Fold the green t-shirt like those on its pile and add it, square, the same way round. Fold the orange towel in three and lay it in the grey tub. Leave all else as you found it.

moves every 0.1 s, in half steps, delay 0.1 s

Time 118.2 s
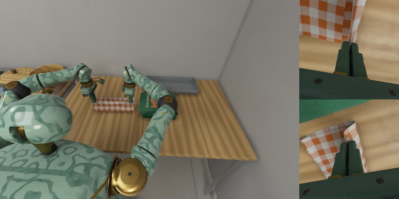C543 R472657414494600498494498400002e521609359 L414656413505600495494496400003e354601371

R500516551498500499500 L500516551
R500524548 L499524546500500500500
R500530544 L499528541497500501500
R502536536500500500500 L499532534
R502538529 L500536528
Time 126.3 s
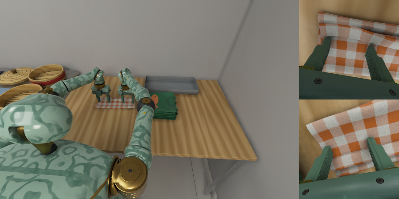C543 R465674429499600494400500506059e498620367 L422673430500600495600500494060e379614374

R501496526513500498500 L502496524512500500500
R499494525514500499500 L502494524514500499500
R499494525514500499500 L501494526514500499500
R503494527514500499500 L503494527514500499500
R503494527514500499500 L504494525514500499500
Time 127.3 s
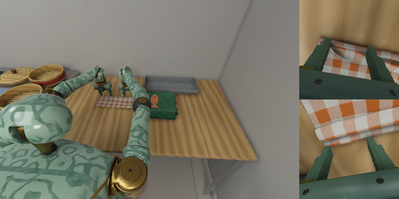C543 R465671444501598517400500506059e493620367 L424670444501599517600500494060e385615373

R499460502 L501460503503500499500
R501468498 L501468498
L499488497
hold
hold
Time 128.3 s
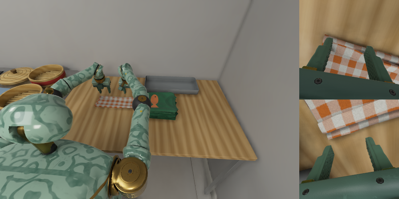C543 R466666444501598517401498517050e493617367 L422665445501598518600498505050e384612373

R506498485499534506496 L491500488497466494496
R506500485496534507500 L491498488497464494500
R504498486494536506495 L491498488497464494496
R505498487497536505500 L494500487496464495500
R504500486497536505496 L495500488494466494495
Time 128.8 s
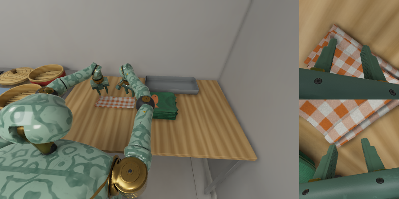C543 R468666440501599514413494549041e497617367 L420665442500599514592494538042e379611374

R500500484497536505500 L498500487496466495500
R499500486495536504496 L498500487496464495496
R499500486495534504500 L500498488496464495500
R499500486495536504496 L500500488497464498496
R499500486496536502500 L501502487497464498500
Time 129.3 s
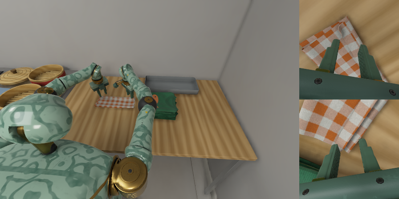C543 R468666437501599510435493576029e500618367 L420665439500600510573493568029e378611374

R495502485496536502496e503512499 L503502488498464496496
R492502486496536502500 L503502488497464498500
R494502487496536502496 L503502488497464498496
R495502485498534503500 L505502487498464496500
R492502486498534503496 L505502487496464495496
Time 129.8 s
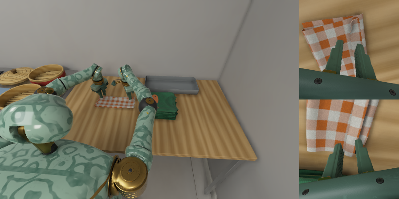C543 R467667433502600506466495594021e500620367 L420666436499600507545494589021e377611374

R491504488496536502500 L508504486495464497500
R489504487495536504495 L508504486497464498496
R487504486495536504500 L510502487497464498500
R489504487496534502500 L509504489497468498500
R494514490499520502500e503504502 L507514492498482499500
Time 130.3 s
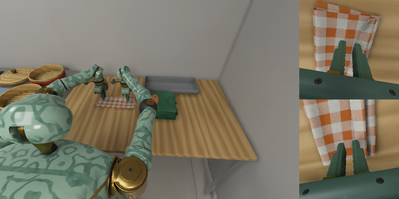C543 R464668430500600502500498600012e501622367 L423667432500600502511498599013e378612374

R499524495 L501524494498494499500
R499526497500500500500 L500528496
R499524497 L499524497
R499514497 L499514497
hold
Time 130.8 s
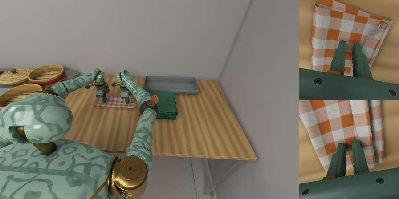C543 R463675429500600502506498600012e501625366 L423674431500600501506499600013e377615374

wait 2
R501502498 L500502500
R500504500500500500508 L500504500500500500507
R501502503 L501504503
R501502505498500499507 L499504506500500500514
R500502507 L499502509
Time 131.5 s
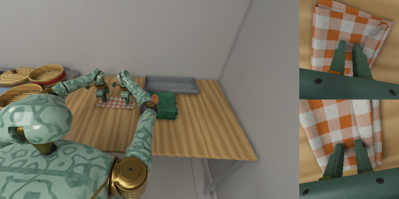C543 R463675429500600502506498600020e501625366 L423674432500600501506499600013e378616374

R500502507500500500507 L499502509502500501521
R500502507 L500504507
R500502507502500501507 L500504507502500501508
R501502510 L499504509
R501504510501500498507 L499504509500500500507
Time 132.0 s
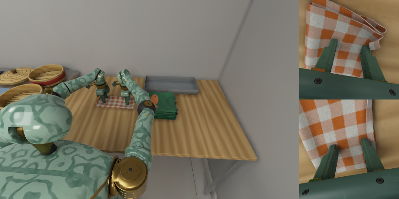C543 R464675431500600501506499600041e498625367 L423674434500600501506499600041e381616374

R499504509 L499504509
R500502507500500500507 L499502509502500501507
R501504510 L500502512
R501504510503500499507 L501502510502502501507
R501502510 L499502509
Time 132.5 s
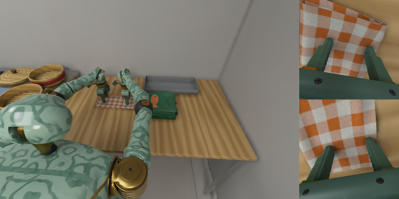C543 R464675433500600501506499600055e495624367 L423674436500600501506499600056e386618373

R501502510503500499506 L499502509503500499505
R501502510504500500500 L501502510504500500500
R500502507505500499497 L501502510506500501500
R501502505504500500490 L500502507504500500500
R500504504503498499505
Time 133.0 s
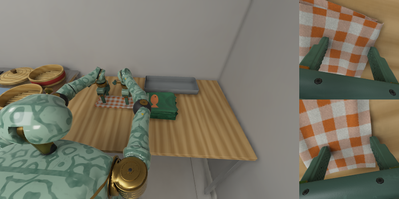C543 R464675435500600503506497600067e493623367 L424674438500600503506497600068e390618372

R499504502503500499509
hold
hold
hold
hold
R501490503 L501490503
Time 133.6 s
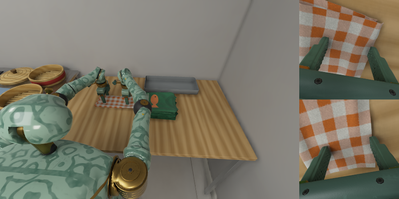C543 R464675435500600504506496600068e494624367 L424674438500600503506497600068e389618372

R502476501500496500497 L499476502503502499496
R506468497503484499500 L494468499503516499500
R510466494503470499500 L487466495502530501500
R515468495503464499500 L485470494502536501500
R513472494503462499495 L484474495502538501496
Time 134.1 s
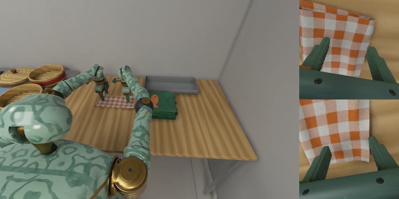C543 R465669435500600505494495600065e496620367 L422668438501600505518495598064e384614373

R511476493501464498500 L485476494502536501500
R513478494502464497500 L488480493502536501500
R511486493503464499500 L488486493502536501500
R509494493503464499496 L491494492502536501496
R509496493502464497500 L491496492503536502500
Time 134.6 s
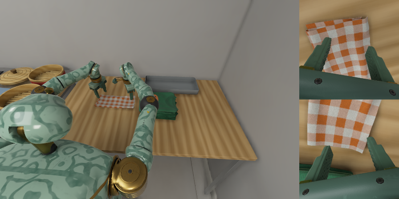C543 R469663434499600507459493591060e503617366 L418662436502600507551493586060e375609374

R507496492502464497500 L490498494502536504500
R509498493501464498500 L492498493501536503500
R509500493501464498497 L492500493502534501497
R506500494503466499500 L492500493502534501500
R506498494504464498500 L492498493501536503500
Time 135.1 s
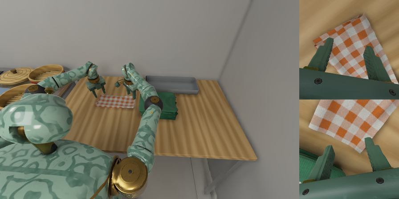C543 R471663432498600508430493571053e507616365 L416662435503600508578493563053e368608374

R507498492502464497500 L493498491502536504500
R507498492502466497497 L495500493503536502497
R504500493502464497500 L492500493502536501500
R504500493501464498500 L494498494502536501500
R505498491503464499500 L495498493502536504500
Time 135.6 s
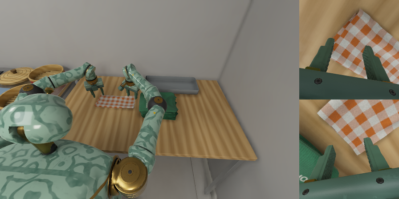C543 R473663431498599510410494543050e511615364 L414662433504599509595493532050e363607374

R505498491504466498497 L498498492502534504497
R502498492502468497500 L500498493502532501500
R500498493501472498500 L499500495502528501500
R500498496500480500500 L498500496502520501500
R502498497500486500500 L498498496502512501500
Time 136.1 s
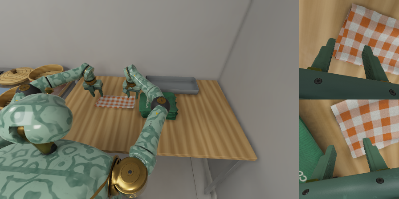C543 R473662429496599511401495512047e515615362 L413662432506599510600494500047e360606374

L499498497500506500500
hold
hold
hold
R494516499 L500514500
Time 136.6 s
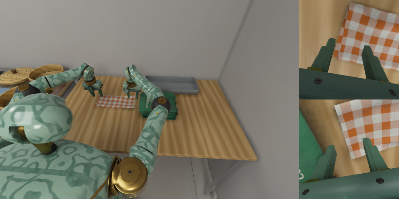C543 R474662429495599510400495506047e515614362 L413662432506599510600495494047e360606373

R491534499500500500497 L502532501499500502497
R491546499498500499500e493534505 L501546503497500501500
R492550498497500501500 L501550503
R495540497 L500538500
R500524500 L501522498
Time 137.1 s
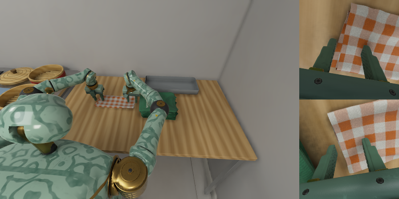C543 R472673429495599509400494506044e514621363 L413673432506599508600495494044e361611374

R501510498 L499510497
hold
hold
R496504500498500499494 L504504498497500501492
R491504499498500499488 L508504498497500501490
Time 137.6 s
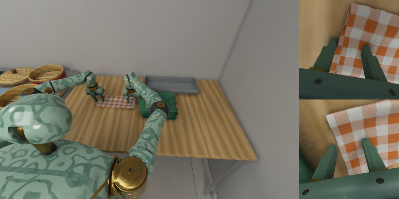C543 R472675429495599509400495506042e514623363 L414674432506599509600495494044e361613375

R489502498 L508504498500500500493
R492502498500500500492 L508504498500500500490
R491502499 L508504498
R493502500500500500494 L505504499500500500493
R493502500 L507504500
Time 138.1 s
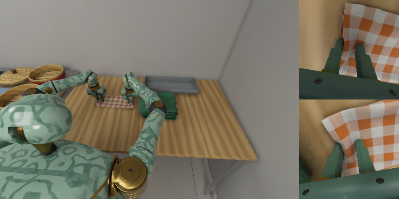C543 R469675429495599509400495506018e512622364 L416674432506599508600494494018e363613375

R493502500500500500492 L505504499499500502493
R491502499 L508504498
R493504500500500500494 L508504498500500500494
R493504500500500500494 L508504498500502500494
R494502499500500500495 L507504500
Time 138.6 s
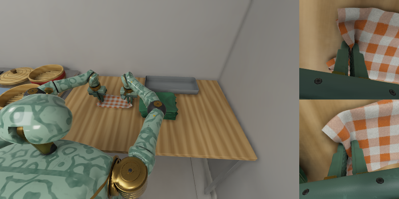C543 R467675429495599509400495506010e511622364 L418674432506599508600494494005e365613375

R496504500500500500495 L504504500500500500500
R498504499500500500495
L501504498500500500490
hold
hold
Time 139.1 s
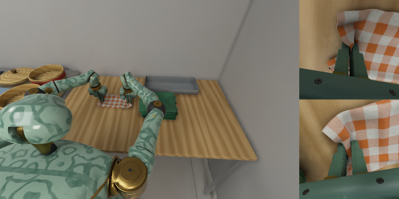C543 R467675429495599509400495506010e511623364 L418674432506599508600495494004e365613375

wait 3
R500492500 L501494498
R499478502 L499480497
R499462502 L498462499503500499500
R498450499503500499500 L498450499
R498444499505500499500 L497444501504500500500
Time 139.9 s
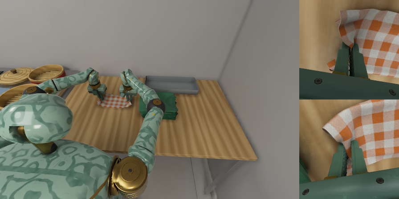C543 R467669430495599509400495506009e510620364 L418668432506599509600494494004e365611375

R498440503505500499500 L496440502504500500500
R495436509507500500500 L495436509506500501500
R492436514507500500500 L494436515507500500500
R492438521509500501500 L491436523510500499500
R490442529512500500500 L487440530512498500500
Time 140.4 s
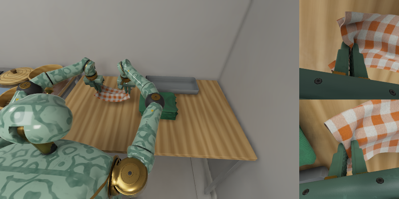C543 R465652433496599516400495505009e508610364 L417651435506599515600495493004e365602373

R489448535514500499500 L489448535513498501500
R488456540514500499500 L488458540514500499500
R489468542514502499500 L489470542514500499500
R489478542514502499500 L487478541514500499500
R493486535513500498500 L491484534512500500500
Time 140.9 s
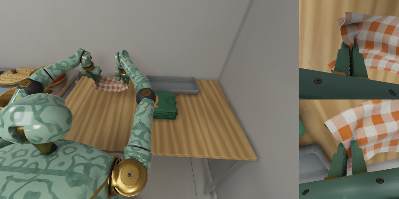C543 R462641443496596528400495506009e498604365 L414640446507596527600495493004e369597372

R495490525510500499500 L495490525509500501500
R497494512
L499498502
hold
hold
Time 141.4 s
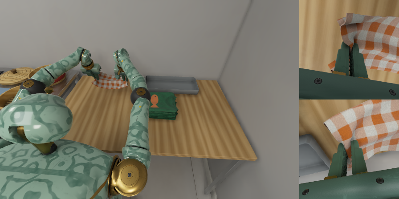C543 R461639448497594533400495505009e492603365 L413638450507595532600495493004e372598372

hold
hold
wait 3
B501497500
B502492500
B503487500
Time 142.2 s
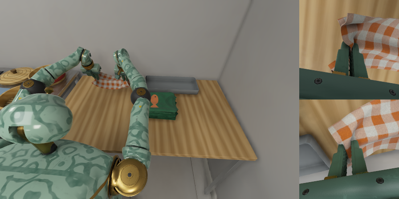C543 R462639448497594533400495505009e493603365 L413638450507595532600495493004e372598372

B505482500
B507476500
B508471500
B509467500
B510463500
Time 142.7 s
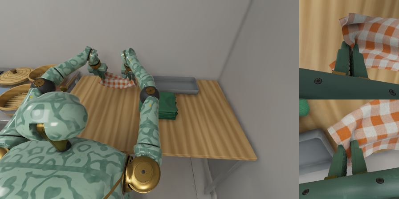C543 R473639451497594533400495505009e504603368 L425639453507595532600495493004e384598374

B511459500
B512457500
B513454500
B513452500
B513450500
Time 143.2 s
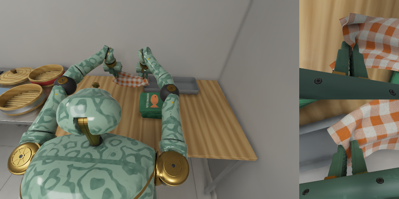C543 R497639455497594533400495505009e528603373 L448638458507595532600495493004e407598379

B514449500
B514449500
B514449500
B514450500
B513452500
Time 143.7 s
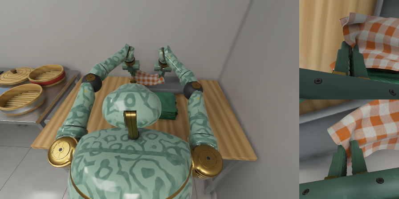C543 R526639461497594533400495505009e557603379 L477639464507595532600495493004e436598385

B512454500
B512455500
L501498498 B511459499
B510463500
B509466500
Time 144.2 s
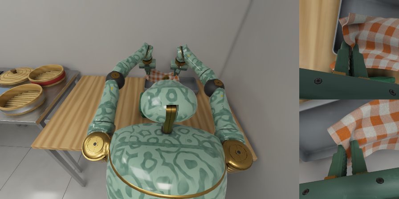C543 R552639466497594533400495505009e583603384 L503638469507595532600495493004e462598390

B508471500
B507476500
B506481500
B504486500
B502491500
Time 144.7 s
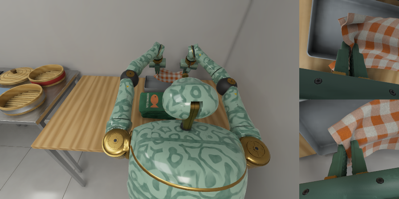C543 R567639470497594533400495505009e598603387 L519639472507595532600495493004e478598393

hold
hold
hold
hold
hold
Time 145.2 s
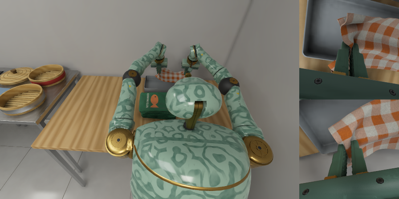C543 R569639470497594533400495505009e600603387 L521638473507595532600495493004e480598394

hold
hold
R500504500 L500504500
R501512503 L501510503503500499500
R500522507 L501520505
R501526510503500499500 L500526507
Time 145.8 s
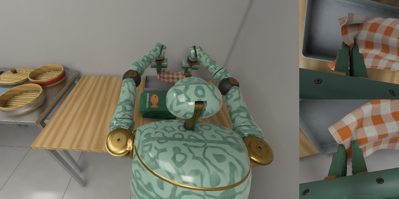C543 R570641470497594533400495505009e600604388 L521640473507594532600495493004e479599394

R503532511 L500532507503500499500
R503536511 L501536505
R499538509502500501500 L501538505
R500538507 L500538504
R501538505 L501538503
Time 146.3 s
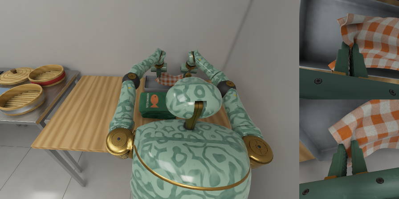C543 R570651473497594534400495505009e599610389 L521650475507594534600495493004e478604395

R501540503 L501540503
R501540503 L501540503
R501540505 L501540503
R501538505 L500538504
R500536507 L499538506
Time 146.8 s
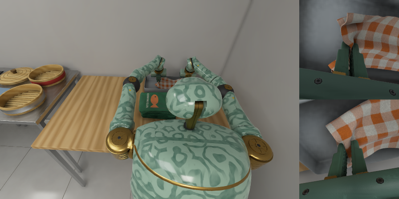C543 R570662475497594534400495505009e599616389 L521661476507594534600495493004e478610397

R500534507 L500534507
R499530506 L500530507
R501520505 L500520504
R501514503 L501512503
L499506502
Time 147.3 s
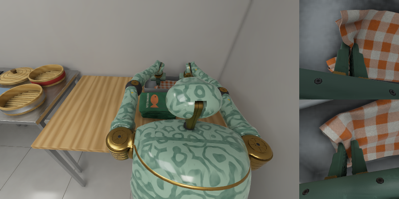C543 R571672477497594534400495505009e596621390 L521670478507594534600495493004e481616397

hold
hold
R500498500
hold
hold
